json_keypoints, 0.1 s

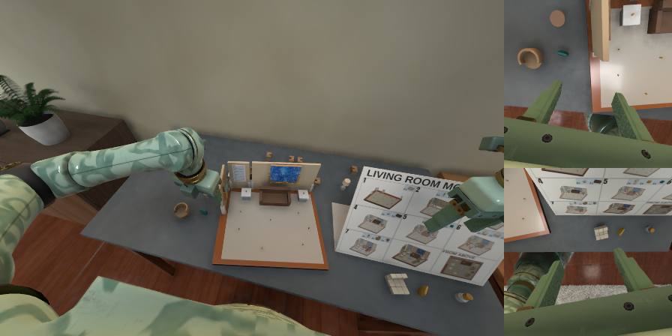R 338 -333 319, -1 -1 -100, 20 -98 1, 68. L 372 204 199, 12 -2 -99, -13 -99 1, 68. Base. Head 12 49. Camera 118 16 649, 65 13 -75, 20 -98 0
{"right": {"points": [338.7, -331.9, 438.9, 329.3, -290.2, 318.4, 346.7, -376.7, 319.4]}, "left": {"points": [357.8, 206.2, 318.1, 365.9, 159.7, 199.3, 377.7, 247.4, 198.7]}, "base": [0.0, 0.0, 0.000], "head": [0.201, 0.850]}

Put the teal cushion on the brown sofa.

{"right": {"points": [338.7, -331.9, 438.8, 329.3, -290.3, 318.3, 346.7, -376.7, 319.3]}, "left": {"points": [352.0, 225.0, 267.1, 364.1, 186.3, 148.7, 376.1, 256.8, 148.5]}, "base": [-0.1, 0.0, 0.000]}
